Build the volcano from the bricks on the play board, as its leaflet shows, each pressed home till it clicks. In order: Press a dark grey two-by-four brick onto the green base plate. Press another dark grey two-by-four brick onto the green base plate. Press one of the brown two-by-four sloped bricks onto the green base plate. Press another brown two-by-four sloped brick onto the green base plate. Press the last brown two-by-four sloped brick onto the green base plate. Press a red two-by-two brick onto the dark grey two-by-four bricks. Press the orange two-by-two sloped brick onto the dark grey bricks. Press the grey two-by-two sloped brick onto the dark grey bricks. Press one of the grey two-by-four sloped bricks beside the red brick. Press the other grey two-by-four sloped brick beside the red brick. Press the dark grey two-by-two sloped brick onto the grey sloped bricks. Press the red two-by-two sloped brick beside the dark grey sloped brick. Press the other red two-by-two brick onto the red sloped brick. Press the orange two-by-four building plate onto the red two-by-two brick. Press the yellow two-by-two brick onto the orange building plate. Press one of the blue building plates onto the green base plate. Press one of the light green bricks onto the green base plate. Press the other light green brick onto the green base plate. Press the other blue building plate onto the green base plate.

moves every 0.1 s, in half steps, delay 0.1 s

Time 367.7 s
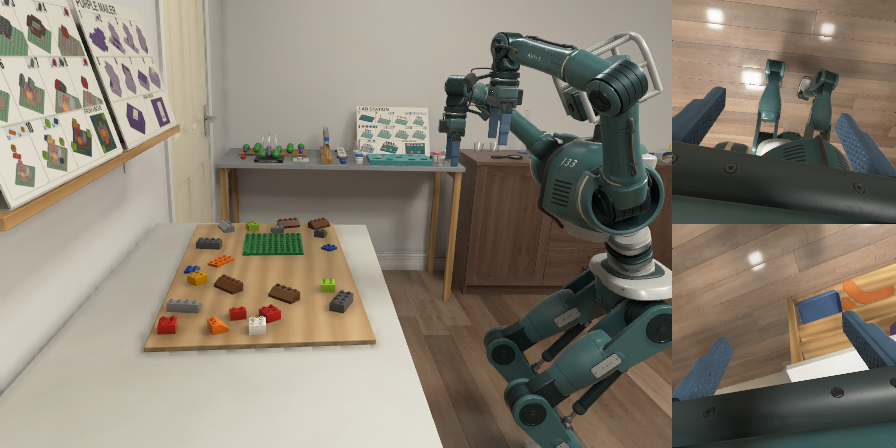C517 R589576651501600500492500400110e629533713 L599549583499600501508500600110e634514518

hold
R500496500 L500496500
R500484500e500484500 L500484500e500484500
R500468500e500466500 L500468500e500466500
R500454500e500456500 L500454500e500456500
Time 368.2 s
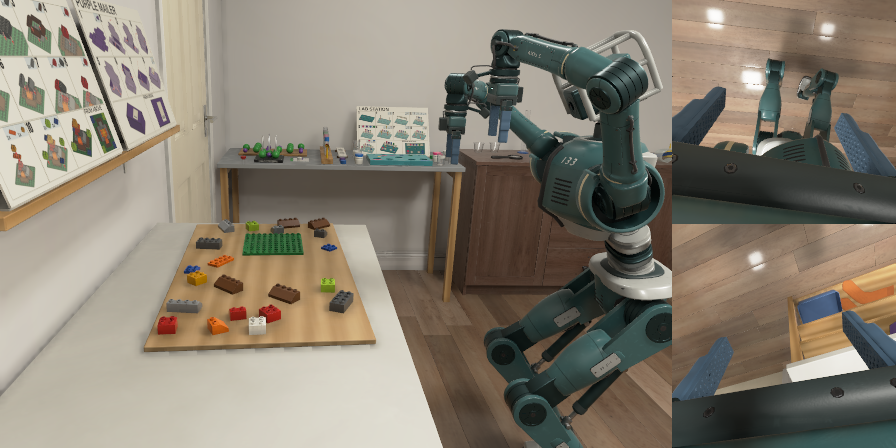C517 R589572651501600500492500400110e629530712 L599546583499600501508500600110e634511518

R500446500e500454498 L500446500e500456502
R500452500e500456498 L500452500e500456502
R500458500e500458500 L500458500e500458500
R500460500e500458500 L500458500e500458500
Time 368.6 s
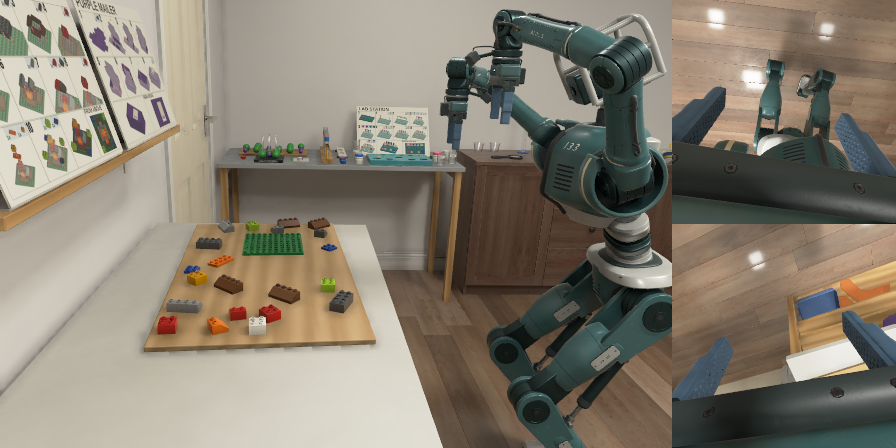C517 R589563651500600500492500400110e629522712 L599536583499600500508500600110e634503519

R500458500e500458500 L500456500e500458500
R500458500e500458500 L500460500e500458500
R500462500e500460500 L500464500e500460498
R500472500e498464502 L500472500e500462496
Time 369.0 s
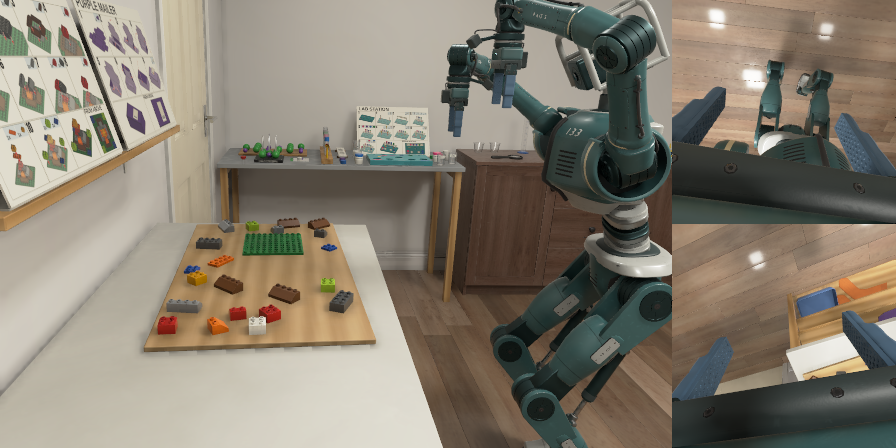C517 R589553651500600500492500400110e629511712 L599526583499600500508500600110e634492519

Re498478502 Le500476496
L500498500
hold
hold
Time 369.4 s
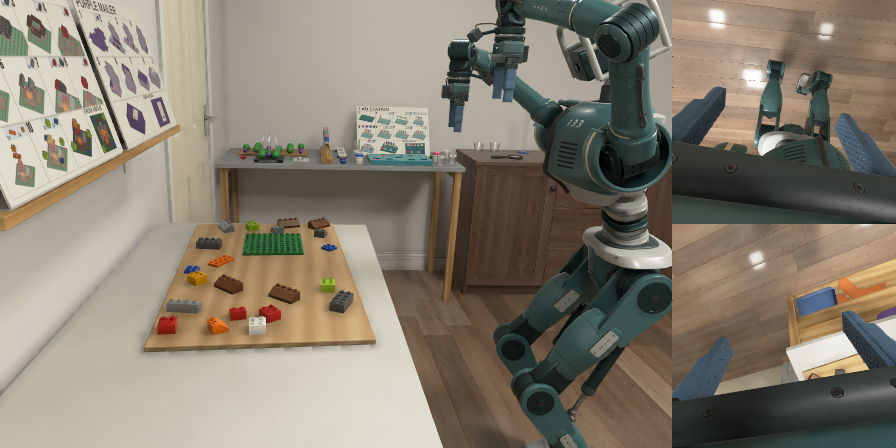C517 R589551651501600500492500400110e629509713 L599525583499600501508500600110e634489518

hold
hold
B504501505
B513503514
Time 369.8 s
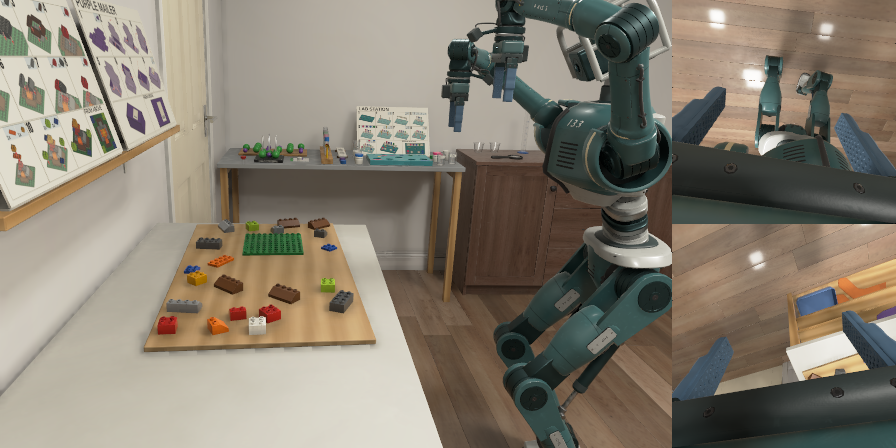C517 R589551651500600500492500400110e629509713 L599525583499600501508500600110e634489518

B523507524
B532510534
B540512544
B548515553
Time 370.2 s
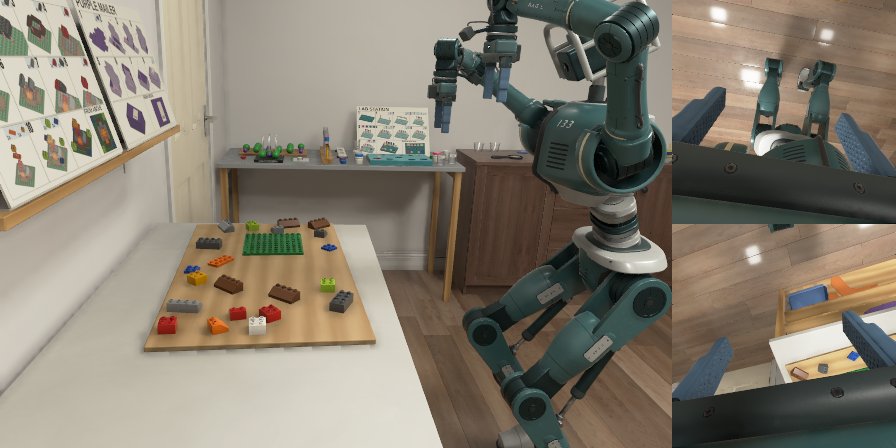C517 R575551641500600500500500400110e614509707 L590525574499600500500500600110e632489513

B554517559
B559519564
B563521569
B565522572
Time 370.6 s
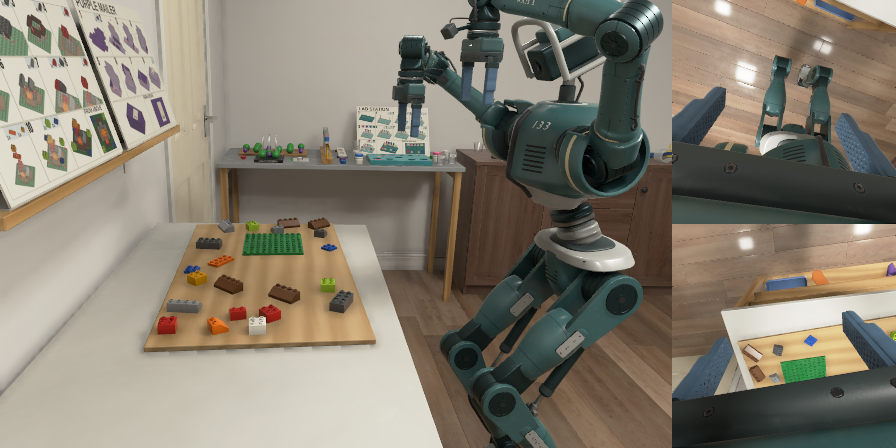C517 R546551615500600500519500402110e575509688 L574525551499600500482500598110e626489500

B565522572
B564521571
B562521568
B559520565
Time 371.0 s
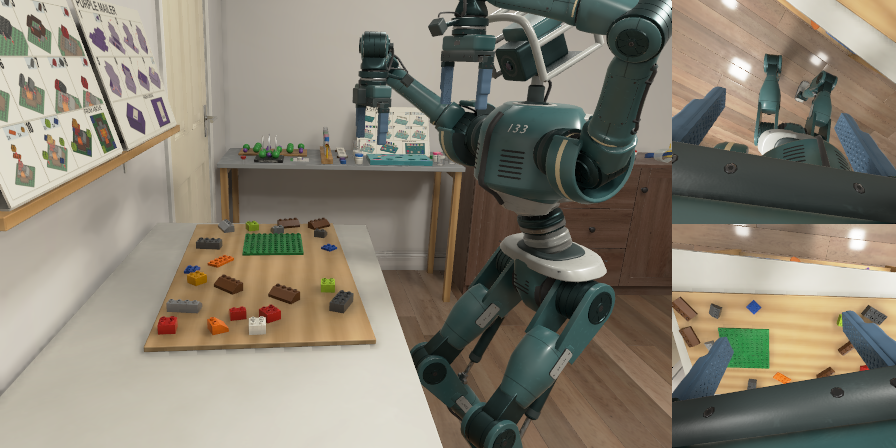C517 R517551572500600501542500409110e523509645 L559525517499600500459500591110e622489477

B554518560
B548515554
B541512545
B533510536
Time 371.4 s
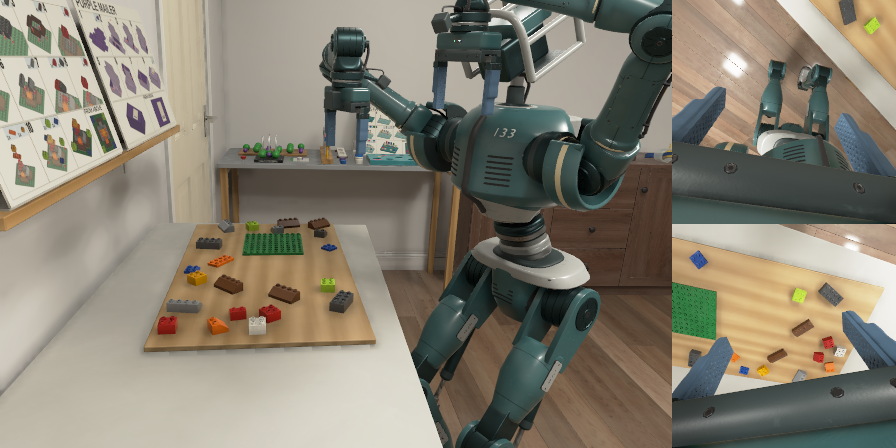C517 R504551540500600501556500417110e498509613 L554525492499600500444499583110e622489463

B524507526
B514504515
hold
hold
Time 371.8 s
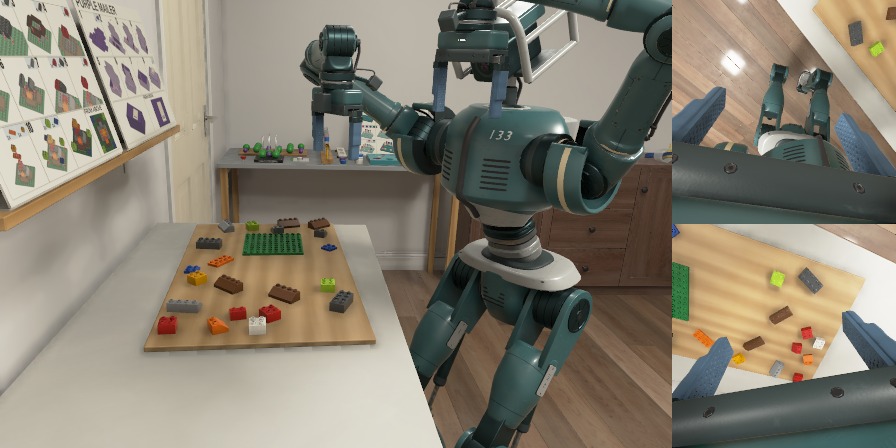C517 R501551528500600501560501420110e491509602 L553525484499600500440499580110e623489459

hold
hold
hold
hold
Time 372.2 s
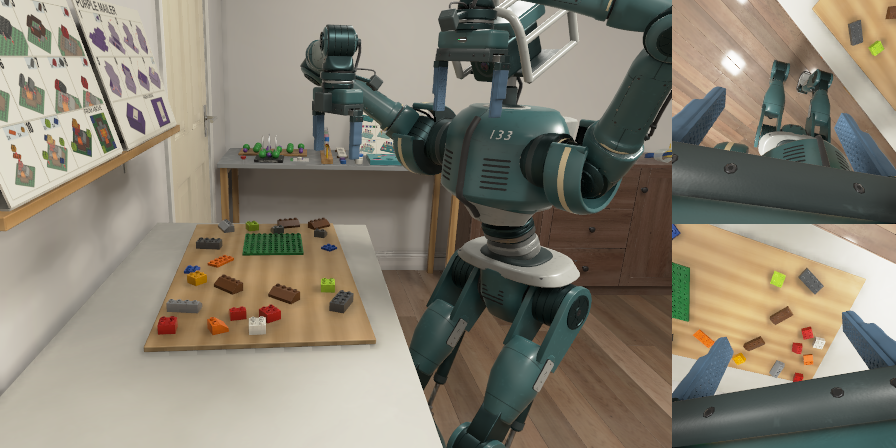C517 R501551529500600501560500420110e491509602 L554525484499600500440500580110e623489459

hold
E496500
E477499
E446498
E412496
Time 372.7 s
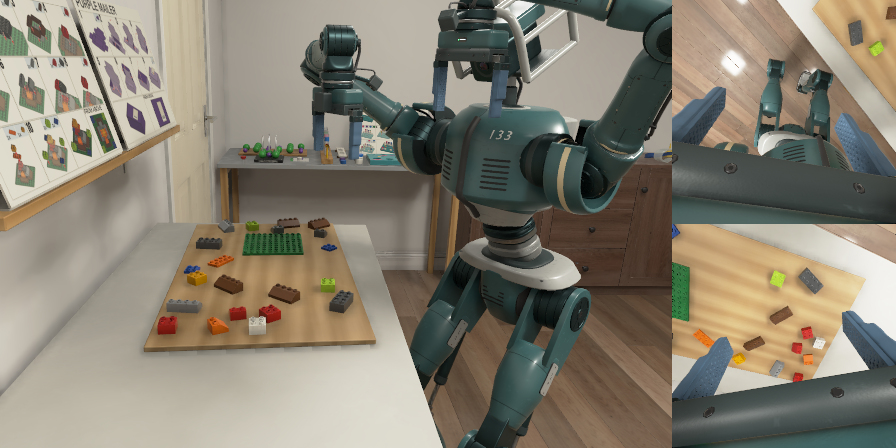C517 R501551529500600501560500420110e491509602 L554525484499600500440500580110e623489459

E385495
E375495
E381495
E405496
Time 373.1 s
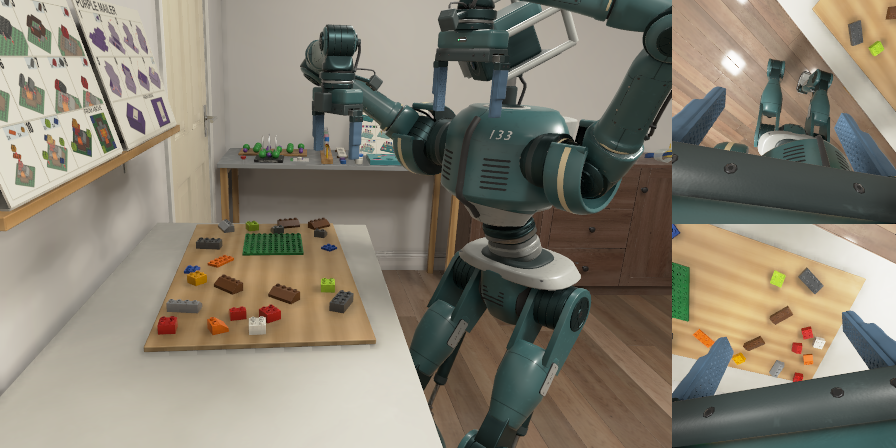C517 R501551529500600501560500420110e491509602 L554525484499600500440500580110e623489459

E442497
hold
hold
hold
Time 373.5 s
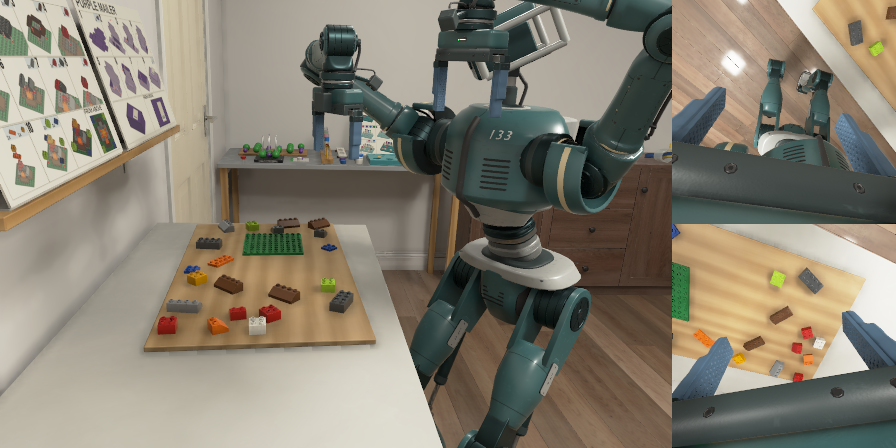C517 R501551529500600501560500420110e491509602 L554525484499600500440500580110e623489459

hold
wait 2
R489514508500508500468 L507500491
R477534518500518500500 L517500479e511518478
R455564536500534500500 L532500458e524532464
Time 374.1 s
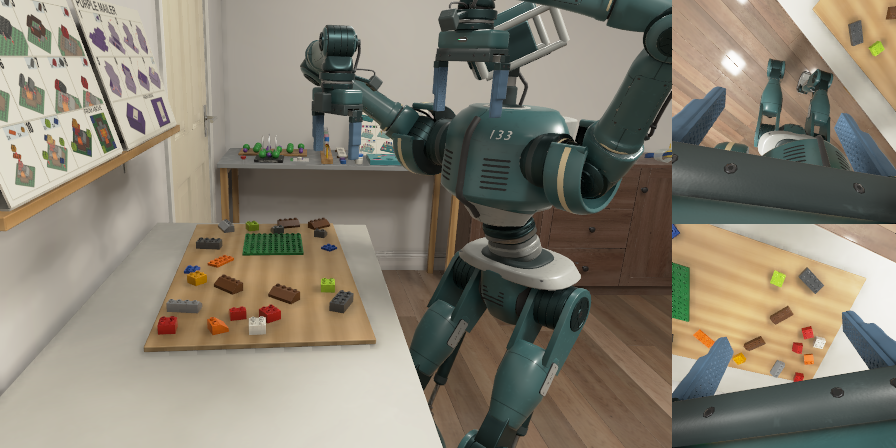C517 R500552530500600501558500419108e491509603 L554525484499600500440500580110e624489459

R436588551500548500500 L543500440
R423606563500558500500 L553500428
R416616569500562500500e489558569 L557502426
R414622571500564500500e495558566 L555502426
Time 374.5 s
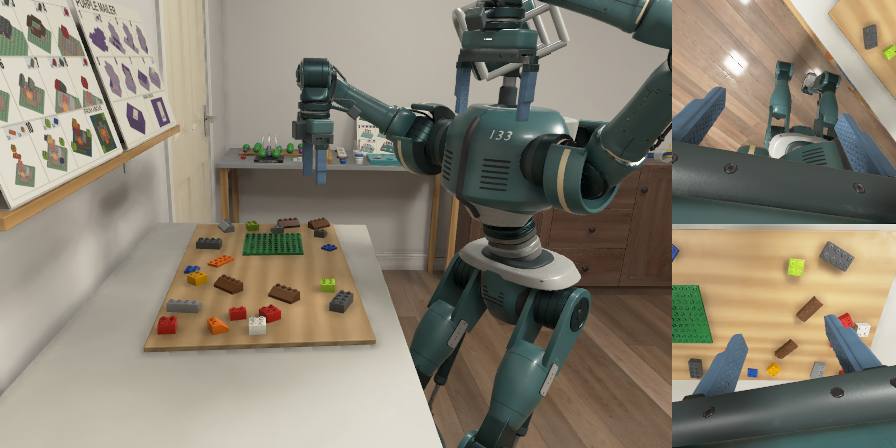C517 R488569540500600500529500404078e487519614 L563525472499600500440499580110e631497451

R414620571500564502500e497558557 L550500433
R412620571500566502500e500556549 L537500451
R412614569500566502500 L523500470
R414598569500564502500e501554532 L510500486
